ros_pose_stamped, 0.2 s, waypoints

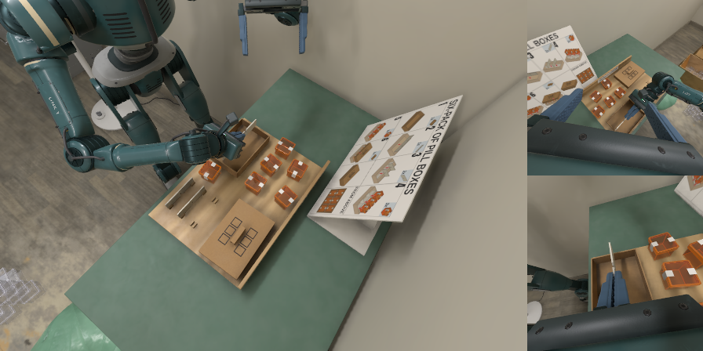R 475 27 85, -13 76 -64, 99 17 0, 2. L 496 107 359, 59 -46 -67, -68 -72 -10, 110. Camera 807 -271 739, -26 35 -90, 70 71 8
right_pose: {position: {x: 0.4752, y: 0.0265, z: 0.0846}, orientation: {x: -0.583, y: -0.692, z: -0.277, w: 0.324}}
right_gripper: {position: 0.0018}
left_pose: {position: {x: 0.4956, y: 0.1073, z: 0.3592}, orientation: {x: 0.840, y: -0.358, z: 0.394, w: 0.106}}
left_gripper: {position: 0.1100}

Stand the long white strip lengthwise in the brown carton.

right_pose: {position: {x: 0.4750, y: 0.0249, z: 0.0810}, orientation: {x: -0.589, y: -0.698, z: -0.262, w: 0.310}}
right_gripper: {position: 0.0004}
